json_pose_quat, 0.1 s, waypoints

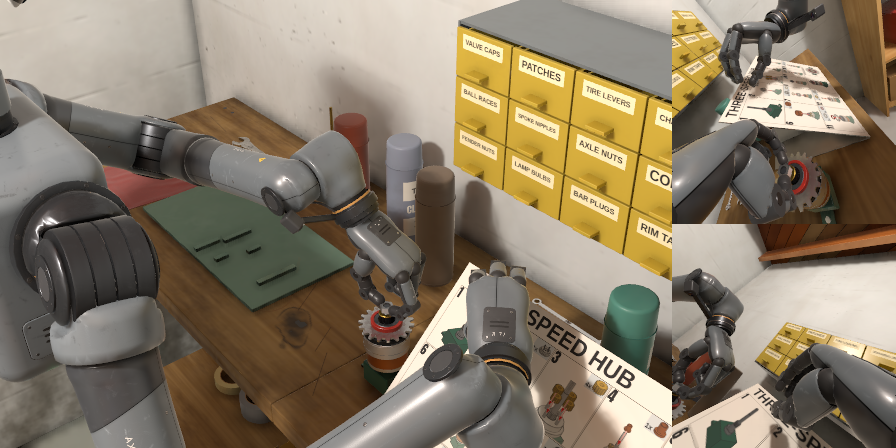R 472 -359 1131, 62 55 -56, 40 39 83, 12, tips 17 32 124, 25 61 124, 6 61 124, -14 61 121. L 454 -198 1031, 1 0 -100, -30 95 0, 5, tips 18 -30 107, 25 -59 108, 6 -45 65, -13 -42 58. Base. Camera -139 -918 1780, 48 68 -54, 80 -60 -5
{"right": {"position": [0.472, -0.359, 1.131], "rotation": [0.196, 0.351, 0.810, 0.427], "gripper": 0.012, "thumb": [0.017, 0.032, 0.124], "index": [0.025, 0.061, 0.124], "middle": [0.006, 0.061, 0.124], "ring": [-0.014, 0.061, 0.121]}, "left": {"position": [0.454, -0.198, 1.031], "rotation": [0.005, -0.153, 0.988, -0.001], "gripper": 0.005, "thumb": [0.018, -0.030, 0.107], "index": [0.025, -0.059, 0.108], "middle": [0.006, -0.045, 0.065], "ring": [-0.013, -0.042, 0.058]}, "base": [0.000, 0.000, 0.000]}

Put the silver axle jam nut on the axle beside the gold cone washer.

{"right": {"thumb": [0.017, 0.032, 0.123], "index": [0.025, 0.061, 0.125], "middle": [0.006, 0.061, 0.125]}, "left": {"position": [0.454, -0.199, 1.031], "rotation": [0.001, -0.041, 0.999, -0.001], "gripper": 0.000, "thumb": [0.018, -0.034, 0.106], "index": [0.025, -0.055, 0.107], "ring": [-0.013, -0.041, 0.059]}, "base": [0.000, 0.000, 0.001]}
